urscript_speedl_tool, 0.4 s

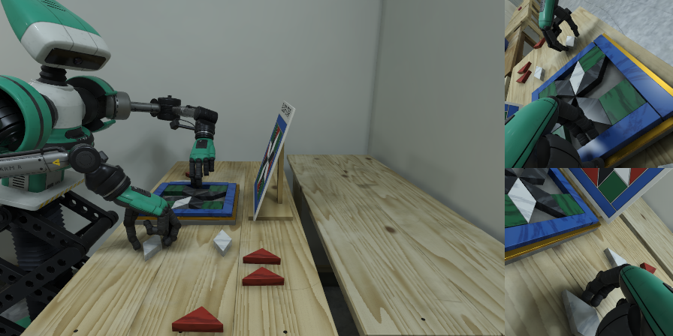R -213 337 616, 0 100 -1, 93 1 38, 45, tips 15 17 124, 24 76 125, 7 77 125, -10 40 66, -21 39 59. L -169 319 965, 0 100 1, 1 -1 100, 20, tips 15 -30 124, 24 -65 125, 6 -65 125, -10 -43 56, -22 -41 51. Base. Camera 1155, 0 27 96, 100 0 0

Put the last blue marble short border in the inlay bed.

speedl(in_tool([0.000, 0.000, 0.000, 0.00, 0.00, 0.00]), a=5) # right
rq_move(165) # right
set_thumb([0.000, 0.004, -0.001]) # right
set_index([0.000, -0.005, 0.000]) # right
set_middle([0.000, -0.008, 0.000]) # right
set_ring([-0.002, 0.000, 0.002]) # right
set_little([-0.001, -0.003, 0.000]) # right
speedl(in_tool([0.000, 0.000, 0.000, 0.00, 0.00, 0.00]), a=5) # left
rq_move(187) # left
set_thumb([0.000, 0.027, 0.005]) # left
set_index([0.001, -0.016, 0.003]) # left
set_middle([0.000, -0.016, 0.004]) # left
set_ring([0.000, 0.000, 0.000]) # left
set_little([0.000, 0.000, 0.000]) # left
set_base([0.000, 0.000, 0.000])
